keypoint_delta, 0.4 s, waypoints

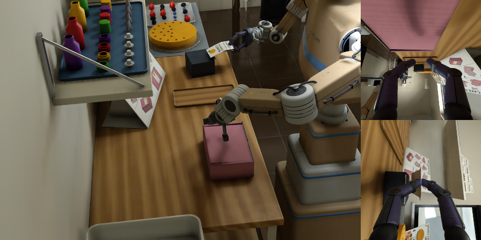R 166 1118 2098, -73 -6 -69, 7 -100 2, 0, tips 0 -5 145, 0 5 146. L 73 1106 1501, -10 71 70, -99 0 -14, 22, tips 0 20 146, 0 -19 147. Base. Camera 1237, -3 59 81, 100 6 0

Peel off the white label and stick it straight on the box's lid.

R501497493499500500499500500t500526484i500461471 L501501493495500501503500503t500501501i500500500 B502586501
